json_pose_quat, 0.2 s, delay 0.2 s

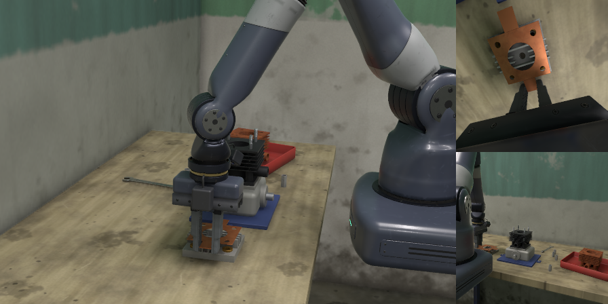R 416 155 795, 1 1 -100, -100 4 -1, 21. Base. Camera 203 1101 1238, 18 -94 -27, -98 -20 3
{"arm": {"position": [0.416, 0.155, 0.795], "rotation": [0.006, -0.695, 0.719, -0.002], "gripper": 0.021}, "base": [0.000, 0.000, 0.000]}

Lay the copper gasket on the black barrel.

{"arm": {"position": [0.416, 0.153, 0.827], "gripper": 0.000}}
